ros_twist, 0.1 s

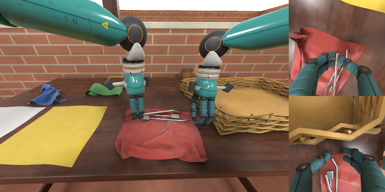R 468 -190 22, -13 1 -99, -99 4 13, 31, tips 0 -24 146, 12 23 147, -12 23 147. L 469 29 42, 0 0 -100, 97 22 0, 6, tips 0 12 145, 12 -10 147, -12 -11 147. Base. Head 0 29. Camera 199 0 259, 88 0 -48, 0 -100 0

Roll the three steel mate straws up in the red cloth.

right_twist: {linear: {x: 0.000, y: 0.000, z: 0.000}, angular: {x: 0.00, y: 0.00, z: 0.00}}
right_gripper: {position: 0.031}
right_thumb: {thumb_x: 0.000, thumb_y: 0.000, thumb_z: 0.000}
right_index: {index_x: 0.000, index_y: 0.000, index_z: 0.000}
right_middle: {middle_x: 0.000, middle_y: 0.000, middle_z: 0.000}
left_twist: {linear: {x: -0.005, y: -0.005, z: 0.009}, angular: {x: -0.02, y: 0.00, z: -0.32}}
left_gripper: {position: 0.000}
left_thumb: {thumb_x: 0.000, thumb_y: 0.000, thumb_z: 0.000}
left_index: {index_x: 0.000, index_y: 0.000, index_z: 0.000}
left_middle: {middle_x: 0.000, middle_y: 0.000, middle_z: 0.000}
cmd_vel: {linear: {x: 0.000, y: 0.000}, angular: {z: 0.00}}
head: {pan: 0.00, tilt: 0.00}
